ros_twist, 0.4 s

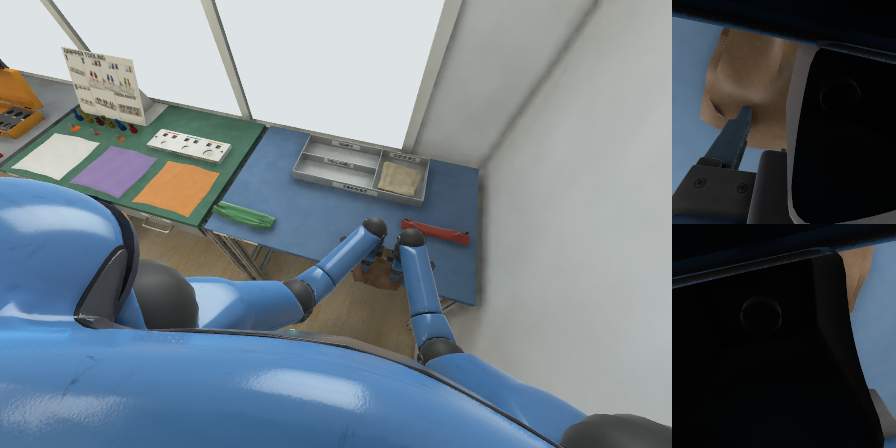R 479 -90 16, 1 0 -100, 100 0 1, 67. L 484 19 17, 0 0 -100, -100 0 0, 70. Base. Camera 94 20 898, 49 15 -86, 29 -96 0

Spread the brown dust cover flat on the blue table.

right_twist: {linear: {x: -0.003, y: 0.000, z: 0.011}, angular: {x: 0.00, y: 0.00, z: 0.00}}
right_gripper: {position: 0.070}
left_twist: {linear: {x: -0.001, y: 0.001, z: 0.009}, angular: {x: 0.00, y: 0.00, z: 0.00}}
left_gripper: {position: 0.070}
cmd_vel: {linear: {x: 0.000, y: 0.000}, angular: {z: 0.000}}
